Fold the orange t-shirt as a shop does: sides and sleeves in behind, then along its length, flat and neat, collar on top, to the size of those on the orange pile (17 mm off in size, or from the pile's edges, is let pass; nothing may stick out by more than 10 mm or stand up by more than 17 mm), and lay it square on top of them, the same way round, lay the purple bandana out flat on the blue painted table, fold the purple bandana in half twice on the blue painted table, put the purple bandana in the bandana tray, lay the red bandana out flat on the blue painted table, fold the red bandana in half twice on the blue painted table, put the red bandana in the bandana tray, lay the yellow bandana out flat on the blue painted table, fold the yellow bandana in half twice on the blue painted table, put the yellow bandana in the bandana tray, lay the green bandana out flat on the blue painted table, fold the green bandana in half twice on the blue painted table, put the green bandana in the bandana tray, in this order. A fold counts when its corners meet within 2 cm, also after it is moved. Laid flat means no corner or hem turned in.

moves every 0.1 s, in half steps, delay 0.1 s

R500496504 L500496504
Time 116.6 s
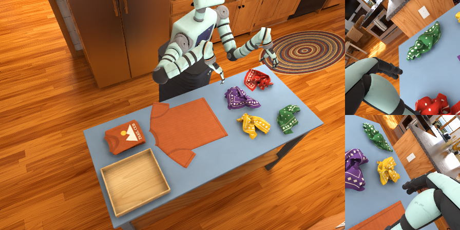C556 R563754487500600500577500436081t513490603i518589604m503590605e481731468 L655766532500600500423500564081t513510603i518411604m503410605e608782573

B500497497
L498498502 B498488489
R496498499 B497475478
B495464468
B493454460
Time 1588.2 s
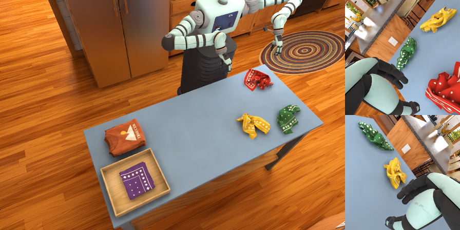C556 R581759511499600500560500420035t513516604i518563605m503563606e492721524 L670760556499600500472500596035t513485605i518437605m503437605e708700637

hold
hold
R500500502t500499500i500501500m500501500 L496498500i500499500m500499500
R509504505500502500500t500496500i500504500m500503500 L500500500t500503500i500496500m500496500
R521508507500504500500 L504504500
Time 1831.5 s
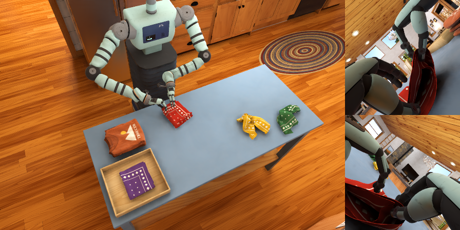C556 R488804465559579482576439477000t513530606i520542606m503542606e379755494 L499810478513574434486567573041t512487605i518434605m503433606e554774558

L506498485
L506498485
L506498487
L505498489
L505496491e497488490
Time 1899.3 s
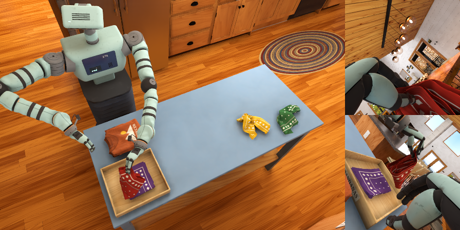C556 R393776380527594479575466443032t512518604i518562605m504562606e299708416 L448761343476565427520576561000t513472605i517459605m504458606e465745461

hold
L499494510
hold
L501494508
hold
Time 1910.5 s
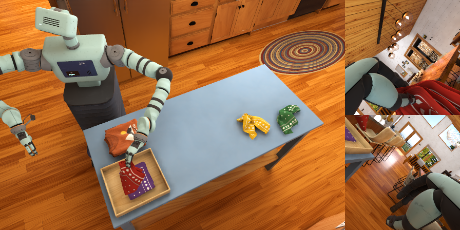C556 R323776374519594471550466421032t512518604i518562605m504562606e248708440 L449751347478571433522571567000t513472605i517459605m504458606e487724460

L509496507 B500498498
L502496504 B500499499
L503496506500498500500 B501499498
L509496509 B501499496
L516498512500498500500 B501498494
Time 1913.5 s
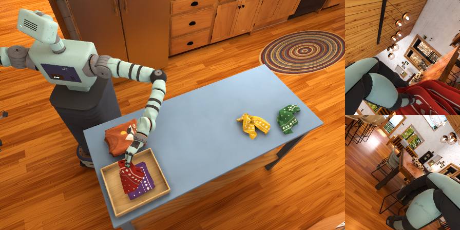C556 R278776378511594468530466411032t512518604i518562605m504562606e220708460 L448752347477571433522571567000t513472605i517459605m504458606e479730462

hold
hold
hold
hold
hold
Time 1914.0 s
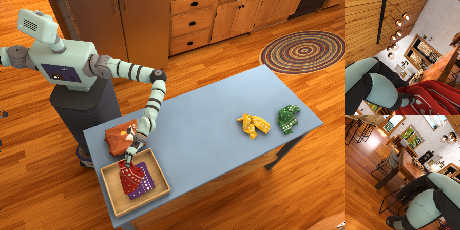C556 R278776378511594468530466411032t512518604i518562605m504562606e220708460 L448752347477571433522571567000t513472605i517459605m504458606e479730462

hold
hold
hold
hold
hold
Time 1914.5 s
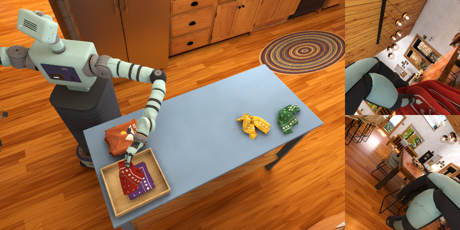C556 R278776378511594468530466411032t512518604i518562605m504562606e220708460 L448752347477571433522571567000t513472605i517459605m504458606e479730462

hold
hold
hold
hold
hold
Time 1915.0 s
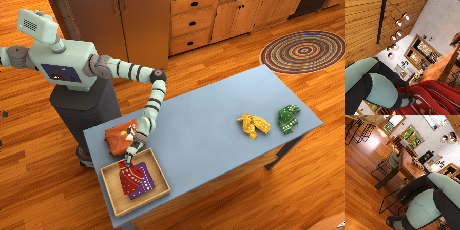C556 R278776378511594468530466411032t512518604i518562605m504562606e220708460 L448752347477571433522571567000t513472605i517459605m504458606e479730462

hold
hold
hold
hold
hold
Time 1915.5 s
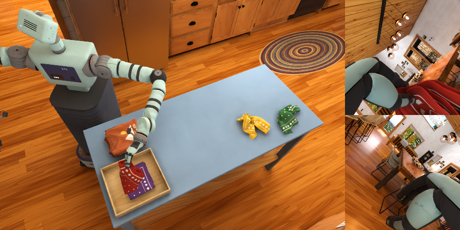C556 R278776378511594468530466411032t512518604i518562605m504562606e220708460 L448752347477571433522571567000t513472605i517459605m504458606e479730462

hold
hold
hold
hold
hold
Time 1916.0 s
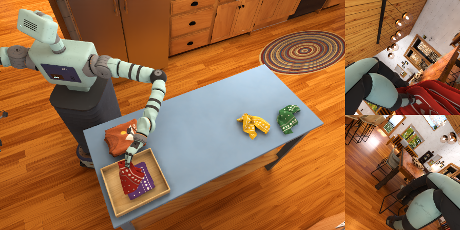C556 R278776378511594468530466411032t512518604i518562605m504562606e220708460 L448752347477571433522571567000t513472605i517459605m504458606e479730462

hold
hold
hold
hold
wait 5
L497496494
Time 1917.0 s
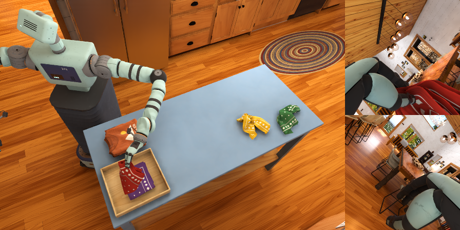C556 R278776378511594468530466411032t512518604i518562605m504562606e220708460 L448752347477571433522571567000t513472605i517459605m504458606e479730462

L494496485
L488498471498500500500
L485500460
L481500446498500500500
L478498436496498500500
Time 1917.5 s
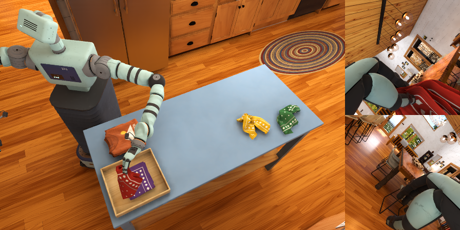C556 R278776378511594468530466411032t512518604i518562605m504562606e220708460 L446752338477570432522571566000t513472605i517459605m504458606e477732456

L477500430496498500500
L475500427496500500500
L473500425496500500500
L474502425496498500500
L475504429496498500500
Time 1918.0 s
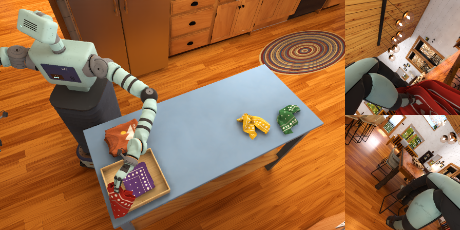C556 R278776378511594468530466411032t512518604i518562605m504562606e220708460 L439753317476568430521574564000t513472605i517459605m504458606e467738436

L478504434496498500500
L481504444496498500500
L484506454496498500500
L488506467496498500500
L492508481
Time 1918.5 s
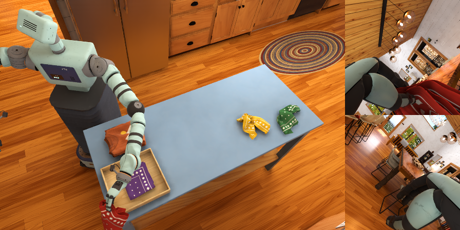C556 R278776378511594468530466411032t512518604i518562605m504562606e220708460 L433755300476565428521576562000t513472605i517459605m504458606e451744420

L497512494498500500500
L500520502496500502500
L500528504
L500534504
L500542504
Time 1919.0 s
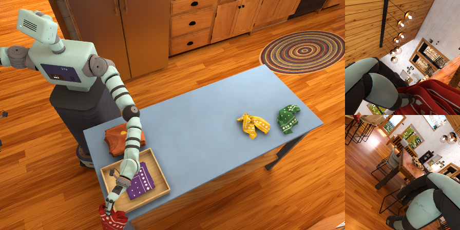C556 R278776378511594468530466411032t512518604i518562605m504562606e220708460 L433762298476563427520577560000t513472605i517459605m504458606e445749417

L498546502498500500500
L499548504
L499548504
L500546504498498500500
L500542504
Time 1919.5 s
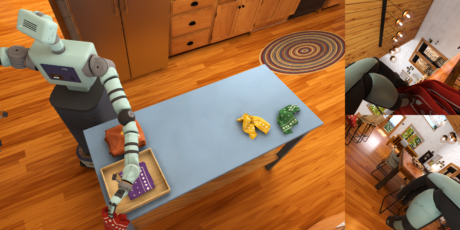C556 R278776378511594468530466411032t512518604i518562605m504562606e220708460 L433775298476563426520578559000t513472605i517459605m504458606e438756415

L500538504
L499530504498500500500
L499522510
L500518516502500500500
L507516523504500498500
